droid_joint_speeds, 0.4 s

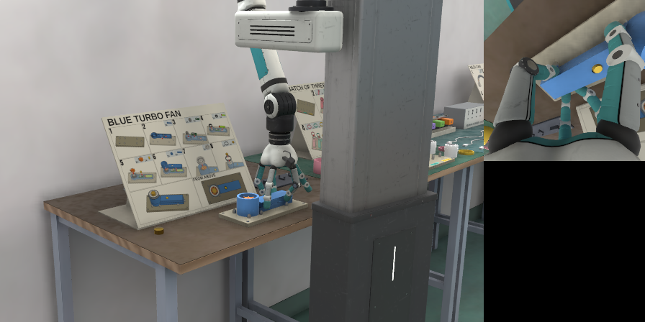R joints 2 80 129 0 -28 -15, 253 -8 35, -1 0 -100, 98 22 -1, 38, tips 0 -27 144, 89 -29 145, 14 25 144, -12 23 145, -100 -32 140. Torso joints 969. Base. Camera -951 1024 518, 78 -58 -24, -60 -80 1

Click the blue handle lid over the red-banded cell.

[0.00, -0.10, 0.11, 0.00, 0.00, 0.00, 0.85, 0.000, 0.000, 0.000, 0.000, 0.000, 0.000, 0.000, 0.000, 0.000, 0.000, 0.000, 0.000, 0.000, 0.000, 0.000, 0.001, 0.000, 0.000, 0.000]
